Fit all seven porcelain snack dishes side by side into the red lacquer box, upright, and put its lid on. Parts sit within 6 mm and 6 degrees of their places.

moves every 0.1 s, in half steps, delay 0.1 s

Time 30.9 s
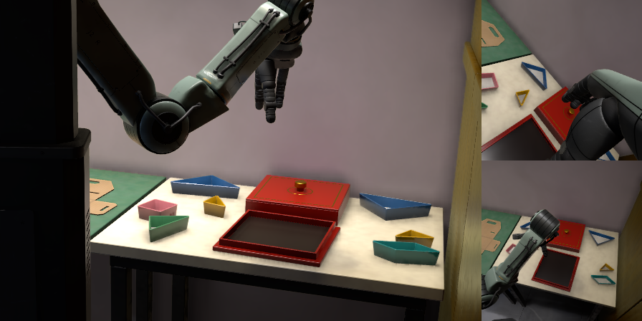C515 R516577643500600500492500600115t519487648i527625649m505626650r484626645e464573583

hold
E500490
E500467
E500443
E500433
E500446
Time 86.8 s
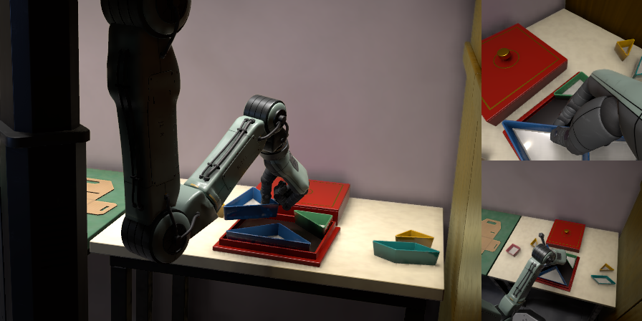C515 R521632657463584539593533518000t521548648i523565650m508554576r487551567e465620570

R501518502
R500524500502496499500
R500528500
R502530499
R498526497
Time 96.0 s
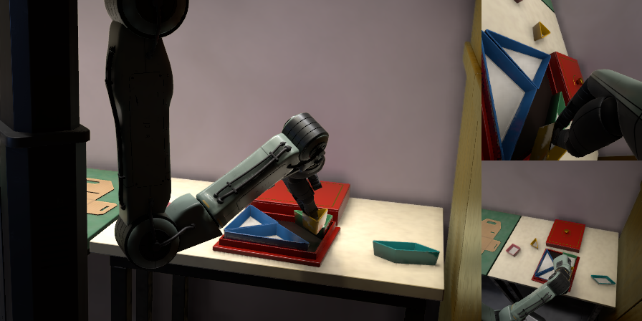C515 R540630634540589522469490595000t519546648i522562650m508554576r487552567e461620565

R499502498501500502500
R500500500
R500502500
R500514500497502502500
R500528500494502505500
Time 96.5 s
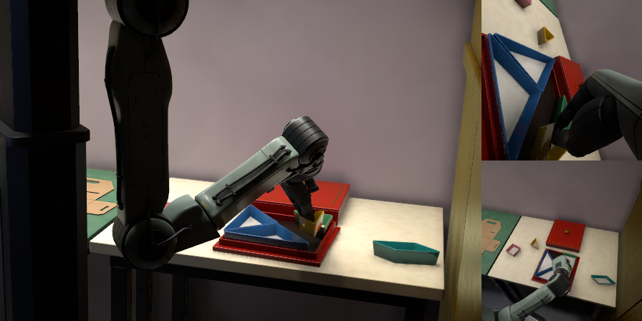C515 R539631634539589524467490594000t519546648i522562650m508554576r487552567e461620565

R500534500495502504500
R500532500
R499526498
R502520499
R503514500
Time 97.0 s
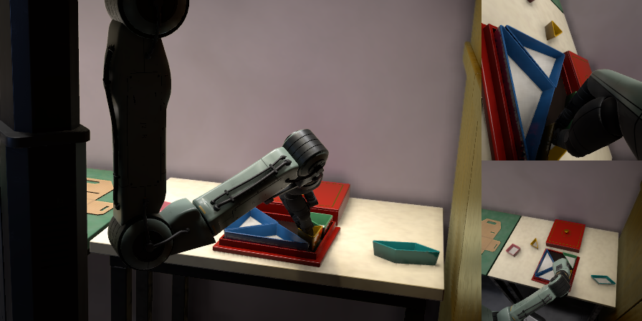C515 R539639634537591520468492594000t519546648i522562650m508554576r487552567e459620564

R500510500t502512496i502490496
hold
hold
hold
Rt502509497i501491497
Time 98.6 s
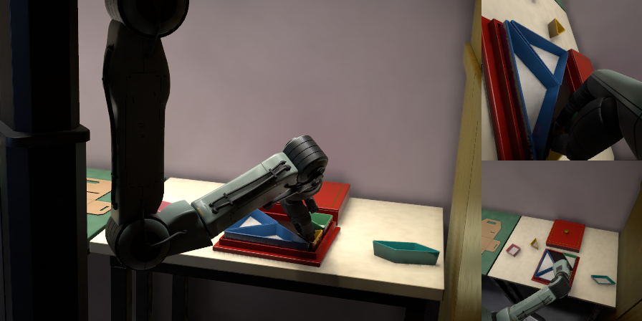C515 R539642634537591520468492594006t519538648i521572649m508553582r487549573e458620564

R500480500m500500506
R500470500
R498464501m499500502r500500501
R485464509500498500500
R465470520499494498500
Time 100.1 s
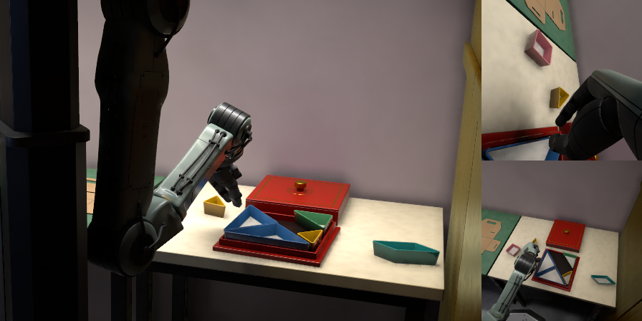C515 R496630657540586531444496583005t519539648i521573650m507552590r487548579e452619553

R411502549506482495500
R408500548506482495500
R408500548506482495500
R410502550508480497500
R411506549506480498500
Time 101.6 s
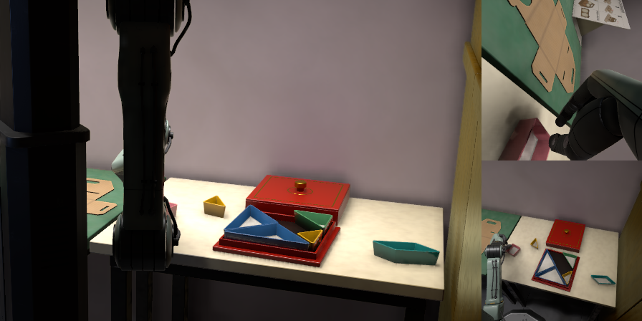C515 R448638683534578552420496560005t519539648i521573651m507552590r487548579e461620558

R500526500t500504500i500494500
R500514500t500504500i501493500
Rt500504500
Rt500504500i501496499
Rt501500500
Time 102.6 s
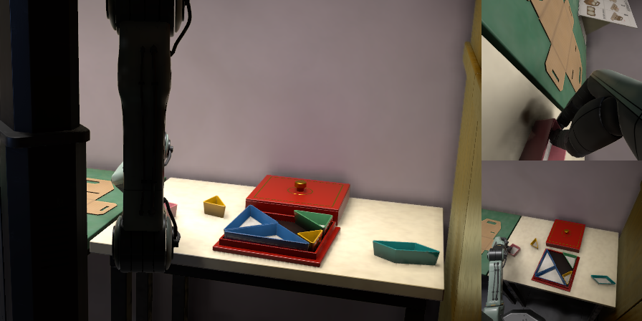C515 R448644683534578552420495560000t520545649i523562650m508552586r487548577e461620556

Rm500500496
R500498500m500500496r500500497
R500488500t501513496m500500496r500501497
R500474500
R500462500m500500497r500501497
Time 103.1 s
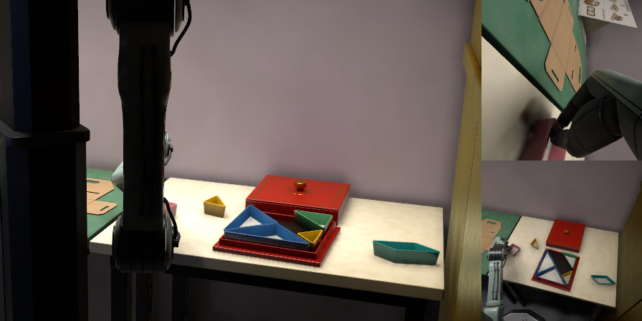C515 R448643683534578552420495560000t519546648i522562650m508553580r487548572e461620556

R504456499m500501497r500501497
R521452494498504501500
R542454485498508501500
R567466476500512500500m500501499r500502499
R585480469499516498500
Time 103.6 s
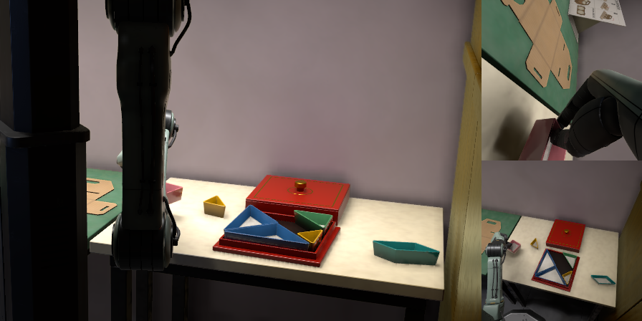C515 R453631682535579551422495562000t519545648i522562650m508554576r487550568e461620558

R593490466499518498500
R595498467500518500500
R595502466499520498500
R594500465500520497500
R594500465500518497500
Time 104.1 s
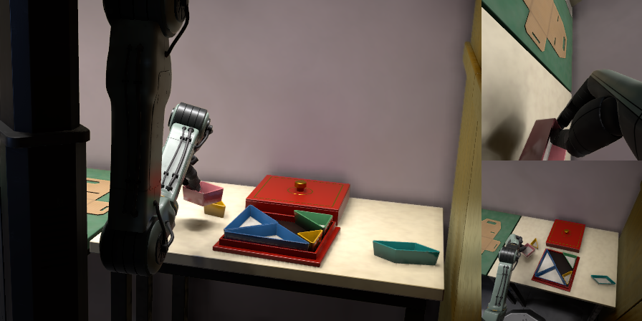C515 R478629672543579544433495574000t519545648i522562650m508554576r487552567e457620552

R595500467499518498500
R595502467499520498500
R595502467499520498500
R595500467499520498500
R597500468499518498500
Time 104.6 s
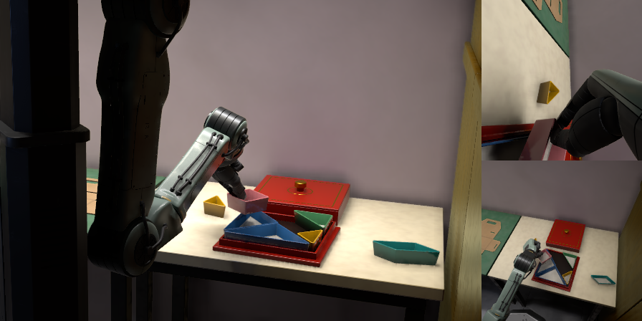C515 R505629662550579536446495584000t519545648i522562650m508554576r487552567e453619554

R595502467499518498500
R592502469499518498500
R576508474499516498500
R554516481499512498500
R527510492
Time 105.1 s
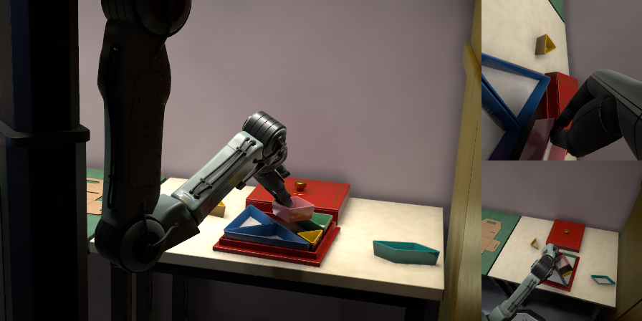C515 R530630653555579528460495592000t519545648i522562650m508554576r487552567e455620561

R506504498
R500500500499502498500
hold
hold
R500514500499500498500
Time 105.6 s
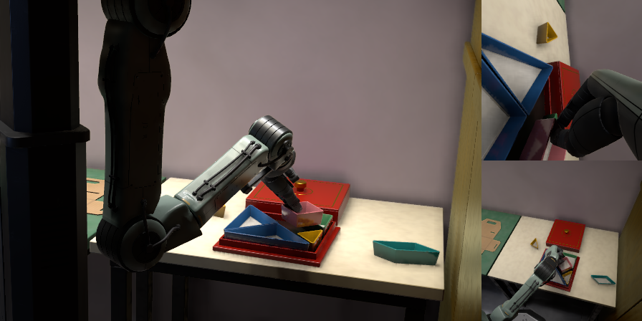C515 R533631652556579526463496593000t519545648i522562650m508554576r487552567e456620561

R499528498498500497500
R499532498
R500530500
R499526498
R499522498
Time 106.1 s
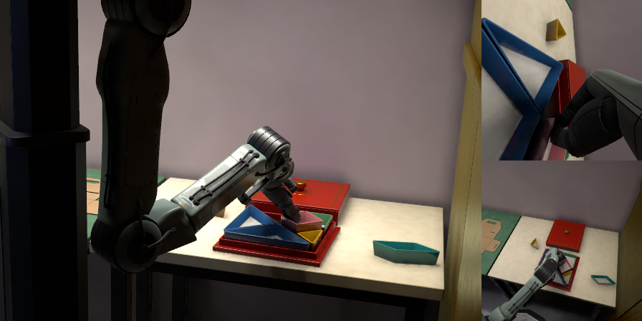C515 R534638652557578525463497593000t519545648i522562650m508554576r487552567e453620559

R500514497
R500508497t502514496i502488496
hold
hold
hold
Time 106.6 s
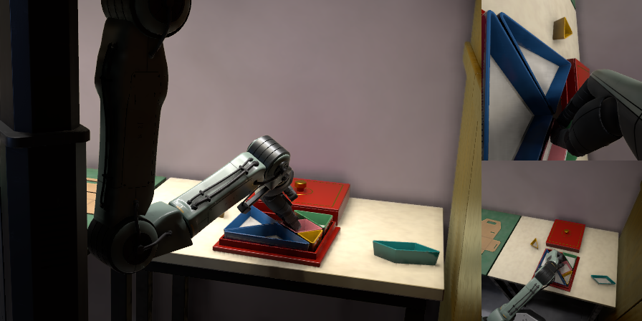C515 R533641651557578525463497593000t519546649i522562650m508554576r487552567e452620558

Rt502510497i502491497
Rt501504499i501497499
Rt500499500i500501500
hold
Ri499502501
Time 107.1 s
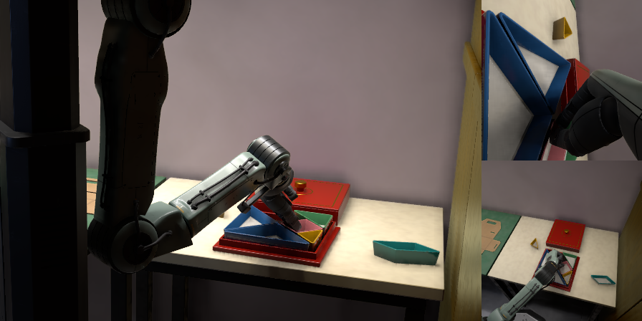C515 R533641651557578525463497593000t520544649i523562650m508554576r487552567e452620558

Rt500501499i499503501
Rt500499500i499505501
Rt500494499i499509499m500499504r500499503
Rt500492500i499511499m500498508r500499506
Rt500495500i499509499m500498509r500499506
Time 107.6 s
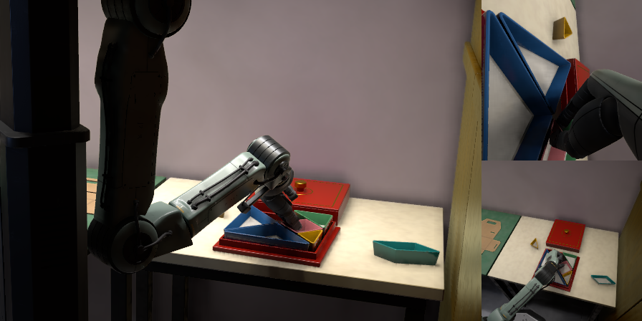C515 R533641651557578525463497593000t519542649i522566651m508554576r487552568e452620558

Rt500499500i499505500r500499507
Rm500501504r500499506
R500498500t500502500m500500503r500498505
R500490500i500499500m500500503
R500480500r500499502
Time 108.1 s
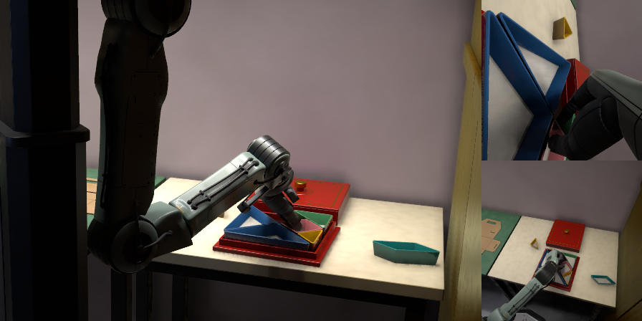C515 R533641651557578525463497593007t519538649i521574650m508553587r487549578e452620558

R500470500m500500502
R499464498498500501500
R493466485496498508500
R487470467493498513500
R481480446489498521500
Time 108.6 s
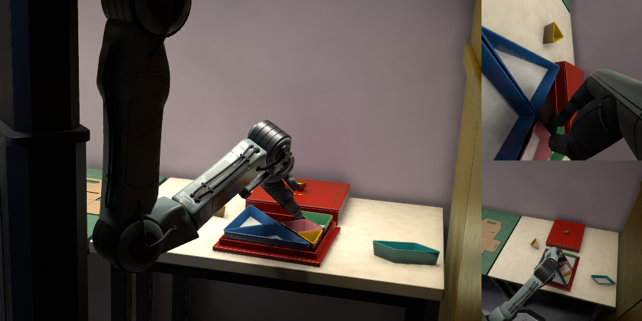C515 R533633650555580525462497593005t519538649i521574650m508552589r487548580e455620560

R477492434485496527500
R477508442488496524500
R484520457491498517500
R490518477493500511500
hold
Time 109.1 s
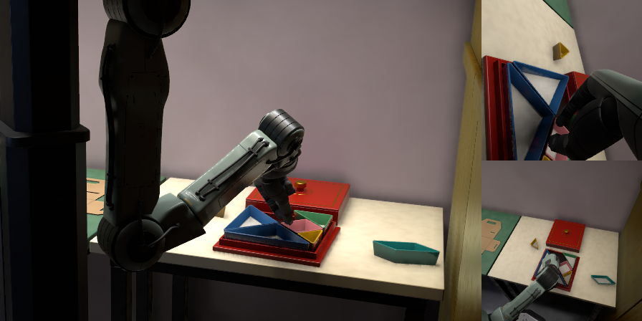C515 R527633635538591518460499592005t519538649i521573650m508552589r487548580e455620562

R500500500
hold
R500502500
R500516500
R502530499
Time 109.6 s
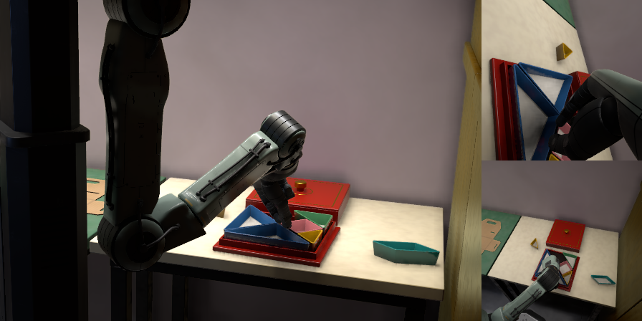C515 R526634634537592516460499592005t519538649i521573650m508552589r487548580e455620562

R503526500
R503516500
R504508502
R505502504
R506500505
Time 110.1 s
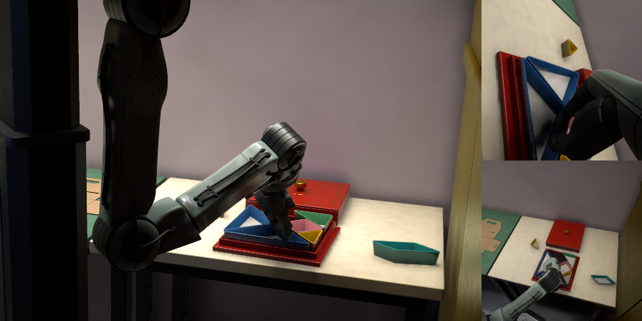C515 R527640634536592516460499592005t519538649i521573650m508552589r487548580e453620561

R507500502
hold
hold
hold
R496492498
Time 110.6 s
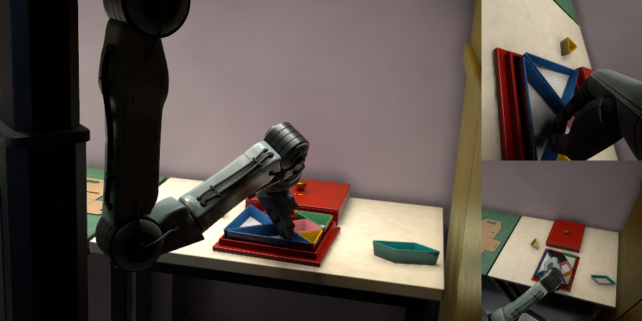C515 R528640635536592516460499592005t519538649i521573650m508552589r487548580e455620562

R493482498
R496476498
R498472501498502501500
R496470508498508504500
R493474518498516507500
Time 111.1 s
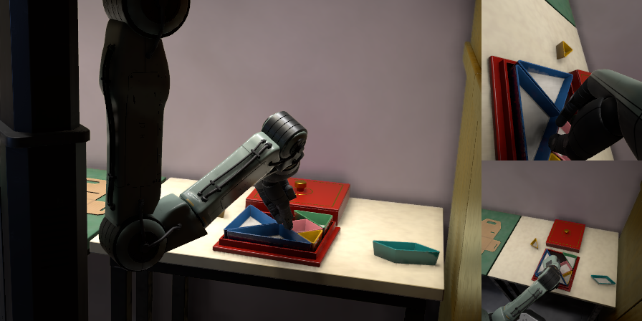C515 R527634635536592515462500592005t519538649i521573650m508552589r487548580e456620562

R489480529496524508500
R488488537496530511500
R485494539497532512500
R484496538497534512500
R481498535500534513500
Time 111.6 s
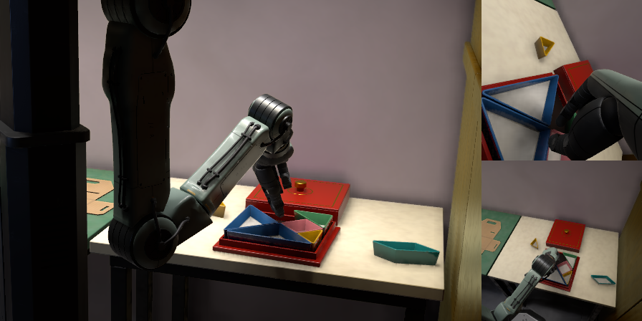C515 R523630643529596503487501599005t519538649i521573650m508552589r487548580e460620565

R481500535500534513500
R481500535500534513500
R481498535503534513500
R483500533503534513500
R483500533503534513500
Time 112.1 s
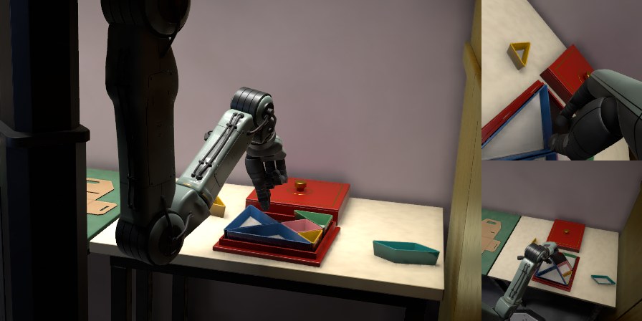C515 R517630652516599495521502598005t519538649i521573650m508552589r487548580e463620568

R480498533504532512500
R482500532504532512500
R482500532504534512500
R483500533507534512500
R482500532507534512500
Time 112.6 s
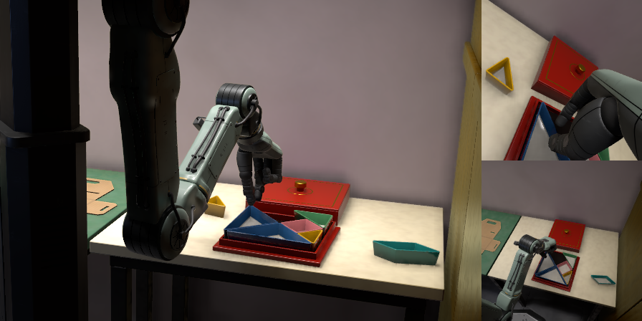C515 R512630662503600495551503586005t519538649i521573650m508552589r487548580e465620573

R482500532507534512500
R482498532507534509500
R480500530509534508500
R480502530510534510500
R480500530510534510500
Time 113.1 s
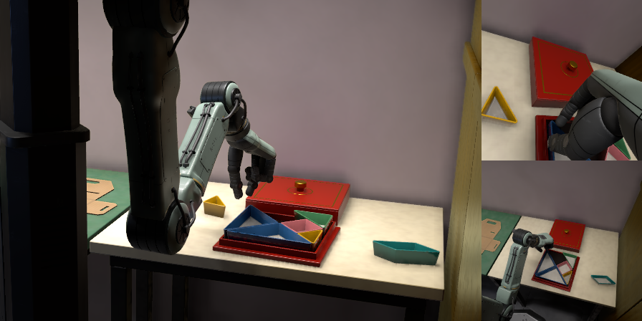C515 R506630671492600504576503564005t519538649i521573650m508552589r487548580e466619578

R480500530511532507500
R480500530511532507500
R480500530511534507500
R480500530512534506500
R479500529514534505500
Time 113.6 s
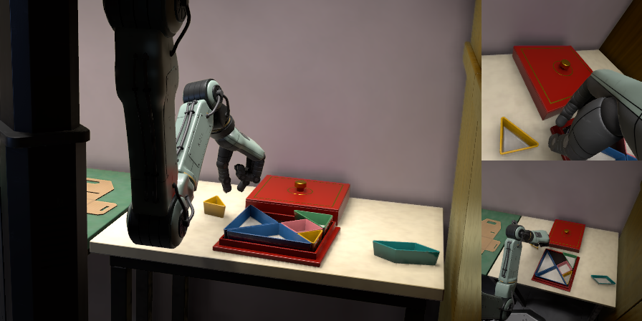C515 R500630680488598518593504537005t519538649i521573650m508552589r487548580e465619583

R479502529512534503500
R478506530512534503500
R478512530512532503500
R483528523510526503500
R489538516507518502500
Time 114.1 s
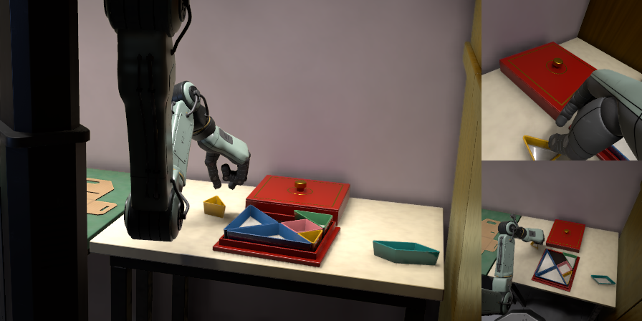C515 R495632689493594533600505506005t519538649i521573650m508552589r487548580e463618588

R493526508504510502500
R498508501
hold
hold
R500520500t500502500i500498500
R500538500t500505500i501495500
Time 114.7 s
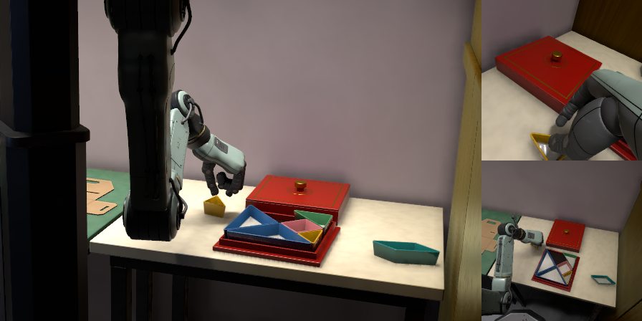C515 R494637691495593535600506500005t519538649i521573650m508552589r487548580e462618588

R502536499t500505500i501495500
R502524499t500505500i501494500
R500512500t500505500i500495500
Rt500505500i500495500
Rt500505500i500495500
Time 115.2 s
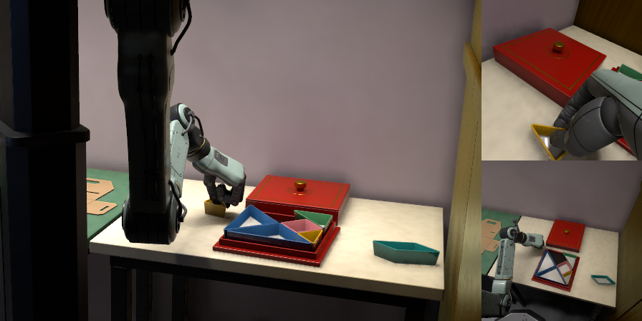C515 R494644691495593535600506500000t520545649i522567651m508552589r487548580e462618585

Rt500502499i500497499
Rt500506497i501493497m500500498r500500498
Rt501511496i502490496m500499496r500500496
Rt502514495i502492496
Rt502515495i501494497m500500496r500500496
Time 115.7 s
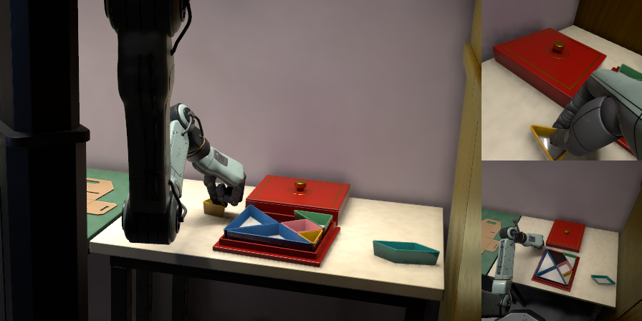C515 R494644691495593535600506500000t519544649i523561650m508552588r487548578e462618585

R499498498t502514496i501494497m500500496r500500497
R500488500m500500496r500500497
R500474500i501494497m500500496r500500497
R501462502
R502456499500498500500i501494497m500500496r500501497
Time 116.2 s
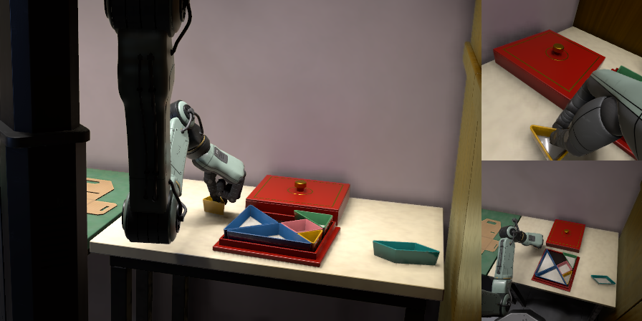C515 R494642691495593535600506500000t519544649i523561650m508552581r487548573e462618586

R511452491500492500500
R524454482500484500500i501495497m500501497r500501497
R536466472500472500500
R546480462500466500500i501495497m500502499r500501498
R551490461500464500500
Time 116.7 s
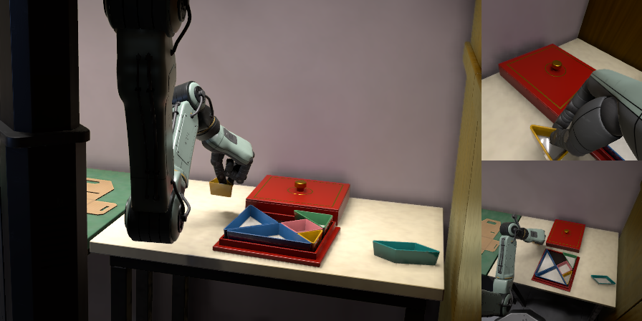C515 R498630687490593534599506513000t519544649i523561650m508553577r487550569e463618585

R551496461502462499500i501495497m500501499r499502499
R549498462502462499500
R549500462500464500500
R551500461500464500500
R551500461500464500500
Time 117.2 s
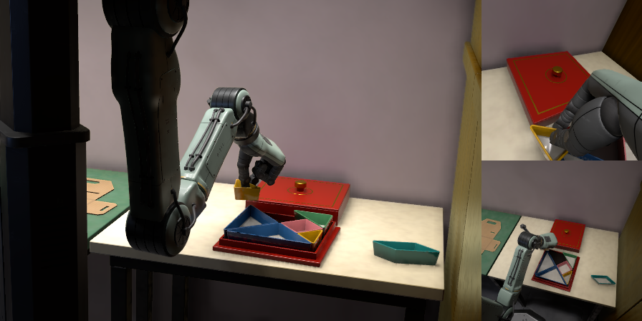C515 R512628676478593529588506547000t519544649i523561650m508554576r486552567e466620576

R549500462500464500500
R549500462500462500500
R549500462500462500500
R547502463499464498500
R538508471499472498500
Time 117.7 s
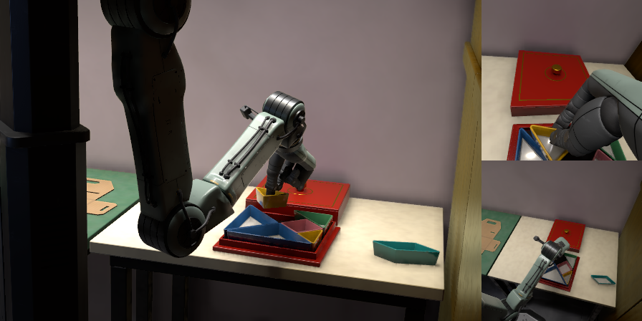C515 R525628665469593520565506575000t519544649i523561650m508554576r486552567e473619577

R527514479500480500500
R514510489500490500500
hold
hold
Rt503514495
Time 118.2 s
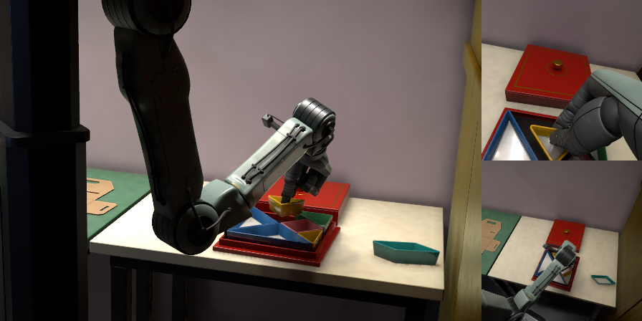C515 R532631659467593514552505585000t519544649i523561650m508554576r486552567e478618578

R500504500
R500518503494500499500
R500532503490500500500
R500534503493500501500
R498532501
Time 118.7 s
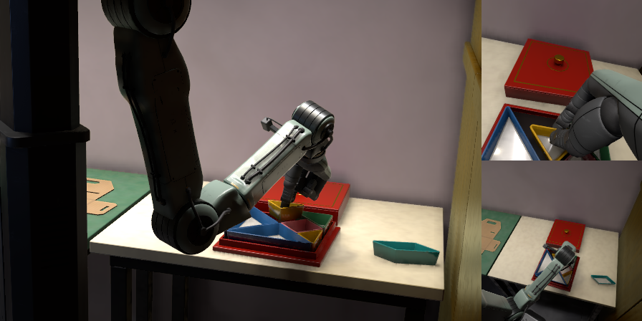C515 R532634659467594511552509585000t520544649i523561650m508554576r486552567e478618578

R499526498
R499520496
R500514497
R499508498
R499504498
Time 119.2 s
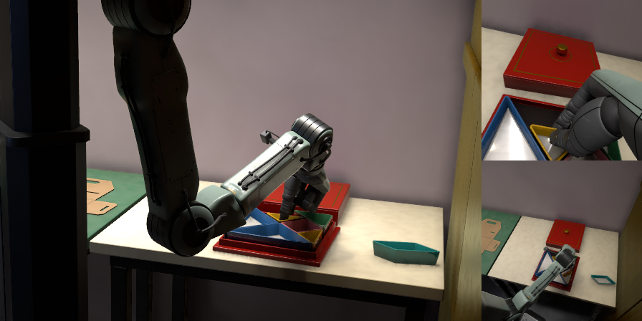C515 R531641659467594510552510585000t520544649i523561650m508554576r486552567e476619577

hold
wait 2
Rt502511497i500497499
Rt501504499i500499500
Rt500499500i500501500
hold
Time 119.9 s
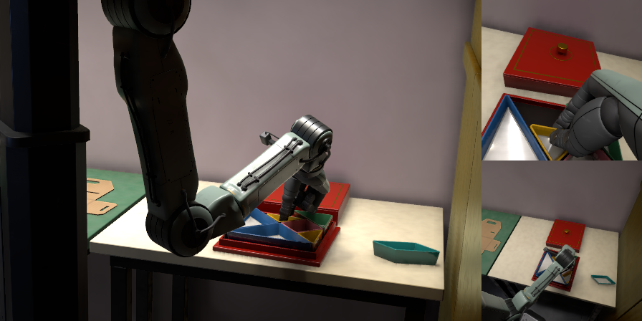C515 R531642659467594510552510585000t520544649i523561650m508554576r486552567e475619576

Rt500499500i500501500
hold
Rt500499500i499506502
Rt500495499i498512501m500499504r500499503
Rt500491499i497520500m500499507r500499506
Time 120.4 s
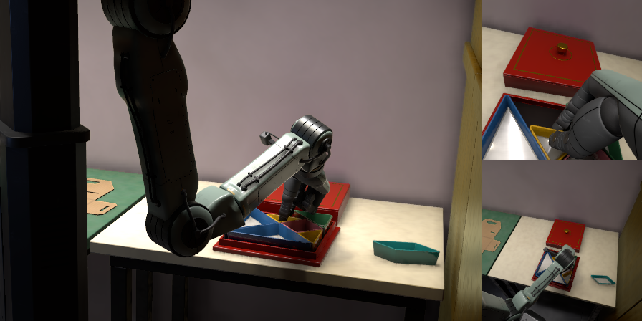C515 R531642659467594510552510585000t520541649i523560650m508554576r486552567e475619576

Rt500493499i498513499m500501508r500499506
Rt500498500i499505500m500500505r500499507
Rt500502500i500498500m500501504r501499506
Rt500504500r501498505
Rm500500503
